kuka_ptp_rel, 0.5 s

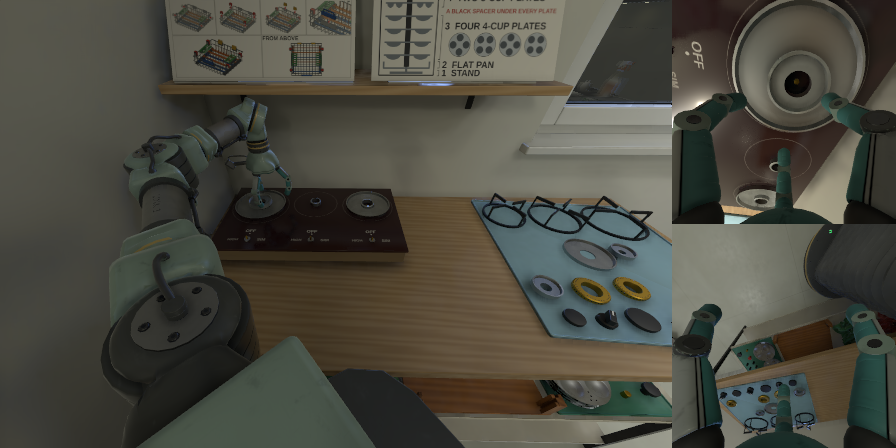R joints 123 65 -89 121 -114 139 98, 345 -319 303, 0 0 -100, 0 100 0, 142, tips 0 -82 147, 71 41 147, -71 41 147. L joints 85 87 -79 63 -130 115 32, 336 718 123, 2 -1 -100, -7 100 -1, 93, tips 0 55 147, 47 -27 147, -47 -27 147. Torso joints 375. Base. Head 50 40. Camera 78 67 559, 49 59 -65, 77 -64 0

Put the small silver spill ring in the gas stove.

R: PTP_REL {A1 0.05, A2 0.01, A3 0.10, A4 0.16, A5 0.07, A6 0.05, A7 0.14}
L: PTP_REL {A1 -0.95, A2 -3.40, A3 0.90, A4 6.65, A5 -0.48, A6 0.46, A7 3.68}
L: GRIP(141.1)
L: SET_thumb({thumb_x 0.0, thumb_y 14.9, thumb_z 0.1})
L: SET_index({index_x 13.3, index_y -7.8, index_z 0.2})
L: SET_middle({middle_x -12.9, middle_y -6.9, middle_z 0.2})
